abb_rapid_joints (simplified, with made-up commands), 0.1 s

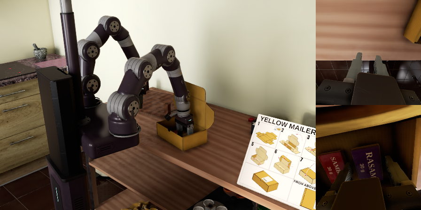R joints -19 40 28 88 -4 20 22, 462 -60 34, 7 0 -100, 1 -100 0, 76. L joints 6 8 33 113 0 30 -6, 350 220 142, -6 0 -100, 0 -100 0, 30. Torso joints 765. Base. Camera -522 -1378 845, 49 79 -36, 84 -54 -3
T_ROB_R: MoveAbsJ [-18.6,39.5,27.9,88.1,-4.2,20.4,21.9], v10, fine, tool0;
T_ROB_R: g_MoveTo 75.8;
T_ROB_L: MoveAbsJ [6.0,7.5,33.3,112.6,-0.4,29.9,-5.6], v10, fine, tool0;
T_ROB_L: g_MoveTo 30.4;
Set_torso [764.7];
Set_base [0.0,0.0,0.0];

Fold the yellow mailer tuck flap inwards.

T_ROB_R: MoveAbsJ [-18.6,39.4,28.0,88.2,-4.2,20.3,21.8], v10, fine, tool0;
T_ROB_L: MoveAbsJ [6.0,7.6,33.3,112.6,-0.4,30.0,-5.6], v10, fine, tool0;
T_ROB_L: g_MoveTo 0.0;
Set_base [0.0,-0.2,0.0];
